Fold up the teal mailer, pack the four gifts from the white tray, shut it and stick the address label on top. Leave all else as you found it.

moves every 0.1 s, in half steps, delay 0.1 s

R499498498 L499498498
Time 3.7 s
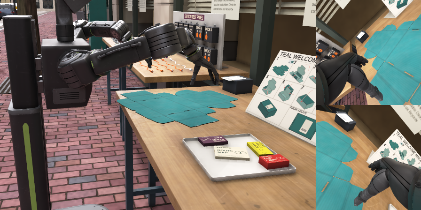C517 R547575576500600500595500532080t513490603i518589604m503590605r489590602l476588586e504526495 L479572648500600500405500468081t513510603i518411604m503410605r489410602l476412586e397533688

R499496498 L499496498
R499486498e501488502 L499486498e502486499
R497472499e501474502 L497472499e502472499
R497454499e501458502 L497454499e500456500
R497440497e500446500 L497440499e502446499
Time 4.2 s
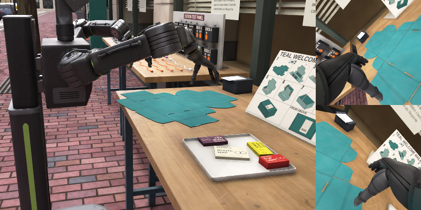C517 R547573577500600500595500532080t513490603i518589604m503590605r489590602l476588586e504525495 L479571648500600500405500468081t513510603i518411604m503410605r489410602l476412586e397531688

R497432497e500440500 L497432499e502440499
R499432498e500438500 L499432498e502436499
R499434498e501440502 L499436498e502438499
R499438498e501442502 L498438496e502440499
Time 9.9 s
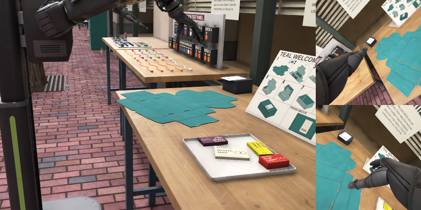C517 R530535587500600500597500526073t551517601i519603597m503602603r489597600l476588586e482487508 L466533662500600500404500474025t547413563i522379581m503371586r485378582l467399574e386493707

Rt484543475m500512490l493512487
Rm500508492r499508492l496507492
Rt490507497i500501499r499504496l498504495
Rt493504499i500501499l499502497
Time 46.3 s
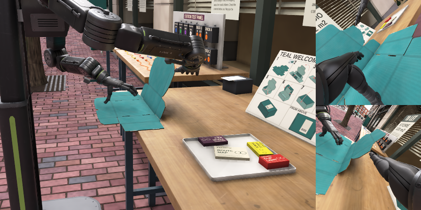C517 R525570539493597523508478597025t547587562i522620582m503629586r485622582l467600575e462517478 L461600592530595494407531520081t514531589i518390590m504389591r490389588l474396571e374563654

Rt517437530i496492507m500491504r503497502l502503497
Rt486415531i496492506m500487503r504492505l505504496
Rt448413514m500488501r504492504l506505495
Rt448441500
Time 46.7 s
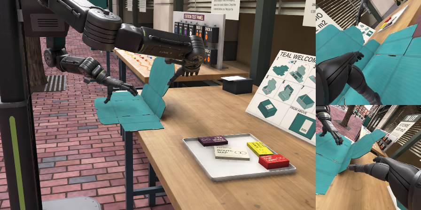C517 R525570539493597523508478597080t559515597i518612589m503616591r488616586l471603573e462517478 L461600592530595494407531520081t513531589i518390590m504389591r490389588l474395571e374563654

Rt465468490m500496500r501497501l502502497
Rt486488492
Rt496495495
Rt496498497
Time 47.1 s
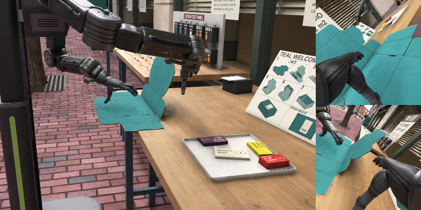C517 R525570539493597523508478597080t514470591i518610590m504611591r490611588l474604572e462517478 L461600592530595494407531520081t513531589i518390590m504389591r490389588l474395571e374563654

Rt499499499 Ll500499499 B498500499
B490500498
B483501496
B482501496
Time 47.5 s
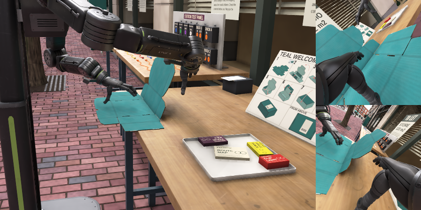C517 R523571538493597523509478597080t512469589i517610590m504611591r490611588l475604572e461517477 L460601591530595494407530520081t513531589i518390590m504389591r490389588l474395570e373563654

hold
hold
hold
hold
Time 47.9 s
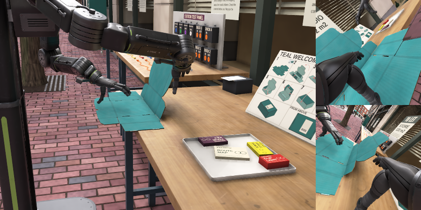C517 R517570536494597523509478597080t513469589i517610590m504611591r490611588l475604571e456517476 L454600589531595494407531521081t513531589i518390590m504389591r490389588l474395570e369563653

hold
hold
hold
hold
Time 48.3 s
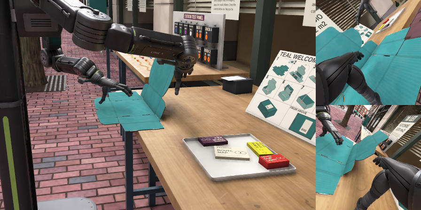C517 R518570536493597523509478597080t513469589i517610590m504611591r490611588l475604571e456517476 L455600590530595494407531521081t513531589i518390590m504389591r490389588l474395570e369563653

hold
hold
hold
hold
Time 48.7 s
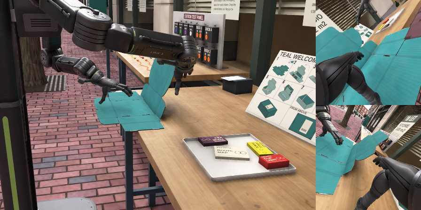C517 R519571536493597523509478597080t513469589i517610590m504611591r490611588l474604571e456517476 L456600590530595494407531521081t513531589i518390590m504389591r490389588l474395570e369563653

hold
Re497512503
Re493528510
Re489542514
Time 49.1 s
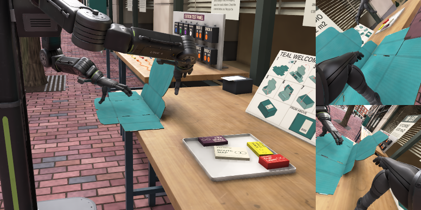C517 R519570536493597523509478597080t513469589i517610590m504611591r490611588l474604571e456517476 L455600590530595494407531521081t513531589i518390590m504389591r490389588l474395570e369563653

Re486550517
Re486556522
Re486558526
R488500499500502500500e476554520 L501496506501506502500
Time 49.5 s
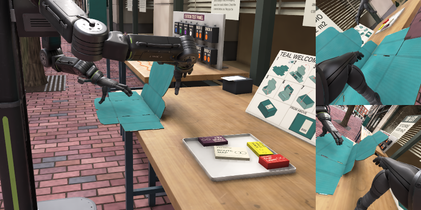C517 R519570536493597523509478597080t513469589i517610590m504610591r490611588l474604571e454524478 L455600590530595494407531521081t513531589i518390590m504389591r490389588l474395570e369563653

R471504494500508500500e464540499 L504492514503514503500
R444510484501516502500 L510486522505526506500
R414514475502524504500 L513482529507536510500
R387516468504530505500 L517478532509542511500
